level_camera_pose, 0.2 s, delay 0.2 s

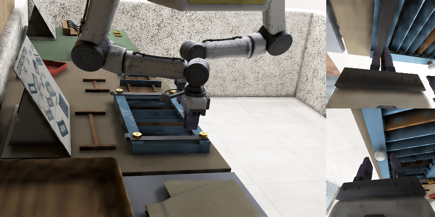R 134 516 1457, 0 100 0, -97 0 -23, 46. L 135 525 1248, -1 100 0, -23 0 97, 7. Base. Camera 1412, 3 36 93, 100 -9 0
R533629614500600500403500477046 L534631562499600500477500597007 B500500500

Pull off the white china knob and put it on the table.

R533630614 L534633562500600500477500597008
